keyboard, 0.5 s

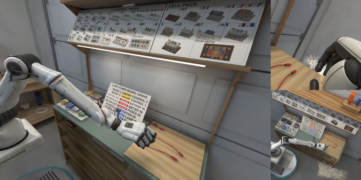R 104 534 494, 56 83 -3, 77 -54 -33, 9, tips 24 44 155, 25 89 157, 9 61 105, -14 57 94, -30 55 85. Base. Camera 662, 3 40 91, 100 -6 0

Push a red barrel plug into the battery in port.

> d1 f1 s1 B -2 -112 0.0
